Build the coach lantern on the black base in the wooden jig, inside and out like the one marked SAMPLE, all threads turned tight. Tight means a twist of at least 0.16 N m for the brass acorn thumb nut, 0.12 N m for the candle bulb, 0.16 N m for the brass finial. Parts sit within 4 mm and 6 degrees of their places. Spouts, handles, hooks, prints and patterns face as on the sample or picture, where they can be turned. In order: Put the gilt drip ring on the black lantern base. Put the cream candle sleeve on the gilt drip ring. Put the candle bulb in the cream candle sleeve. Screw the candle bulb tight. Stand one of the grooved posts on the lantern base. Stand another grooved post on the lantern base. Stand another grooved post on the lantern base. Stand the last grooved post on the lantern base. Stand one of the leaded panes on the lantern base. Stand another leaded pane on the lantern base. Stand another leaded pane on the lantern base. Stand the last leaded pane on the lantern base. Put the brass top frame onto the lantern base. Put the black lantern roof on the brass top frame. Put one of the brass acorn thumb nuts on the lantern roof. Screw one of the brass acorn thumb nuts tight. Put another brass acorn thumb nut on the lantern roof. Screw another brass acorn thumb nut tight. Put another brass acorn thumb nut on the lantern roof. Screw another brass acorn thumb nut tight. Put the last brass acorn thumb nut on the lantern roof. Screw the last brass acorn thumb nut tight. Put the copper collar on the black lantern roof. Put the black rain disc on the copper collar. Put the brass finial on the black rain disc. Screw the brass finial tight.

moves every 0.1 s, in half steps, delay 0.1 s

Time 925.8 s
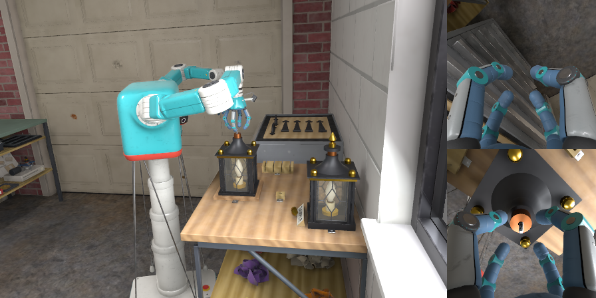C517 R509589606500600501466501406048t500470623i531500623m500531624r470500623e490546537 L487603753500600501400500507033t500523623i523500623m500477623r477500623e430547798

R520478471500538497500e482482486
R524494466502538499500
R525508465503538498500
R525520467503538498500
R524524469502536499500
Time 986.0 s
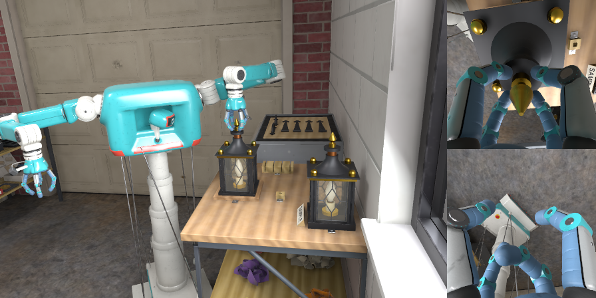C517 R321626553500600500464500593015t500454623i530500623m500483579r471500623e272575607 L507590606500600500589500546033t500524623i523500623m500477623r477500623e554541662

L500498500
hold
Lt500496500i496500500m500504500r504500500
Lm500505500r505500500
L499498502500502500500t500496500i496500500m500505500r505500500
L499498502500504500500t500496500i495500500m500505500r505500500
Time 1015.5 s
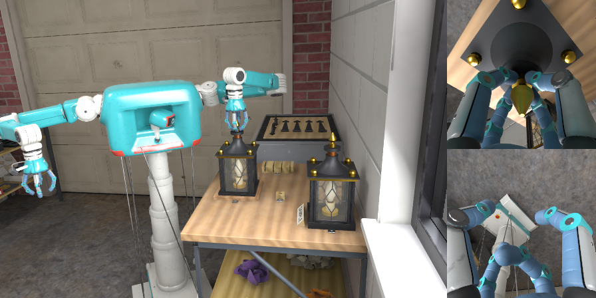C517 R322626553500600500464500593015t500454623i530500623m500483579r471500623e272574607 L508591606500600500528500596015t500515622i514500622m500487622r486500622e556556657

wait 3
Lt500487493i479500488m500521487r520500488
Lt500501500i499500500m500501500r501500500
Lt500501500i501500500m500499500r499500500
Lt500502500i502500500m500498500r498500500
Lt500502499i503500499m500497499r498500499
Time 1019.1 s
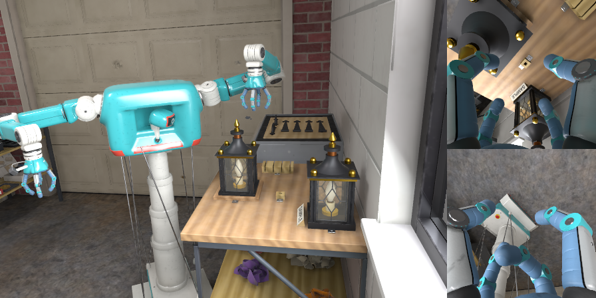C517 R321626553500600500464500593015t500454623i530500623m500483579r471500623e272574607 L529570613500600499531501595069t500542623i541500623m500459623r459500623e555543676

hold
hold
hold
hold
hold
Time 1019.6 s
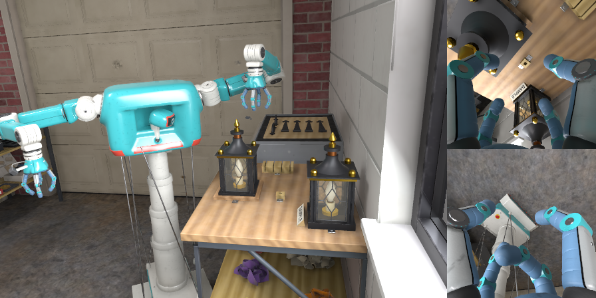C517 R321626553500600500464500593015t500454623i530500623m500483579r471500623e272574607 L529570613500600499531501595069t500542623i541500623m500459623r459500623e555543676

hold
hold
hold
hold
hold
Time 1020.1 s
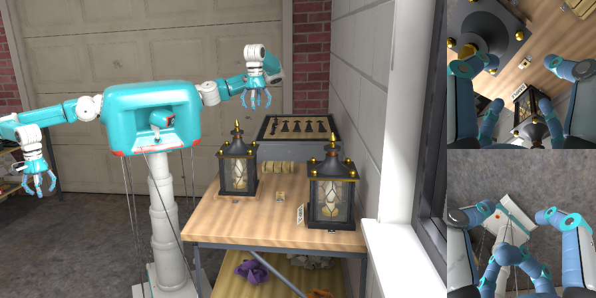C517 R321626553500600500464500593015t500454623i530500623m500483579r471500623e272574607 L529570613500600499531501595069t500542623i541500623m500459623r459500623e555543676

done
